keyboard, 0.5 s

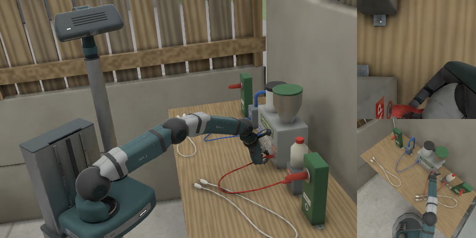R 310 907 1454, 59 50 63, -23 86 -47, 3, tips 16 35 124, 16 59 126, 6 45 63. Base. Camera 1780, -5 42 91, 99 11 0

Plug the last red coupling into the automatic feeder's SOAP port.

> d5 r2 x3 thumb 2 7 -6 index 3 -8 -9
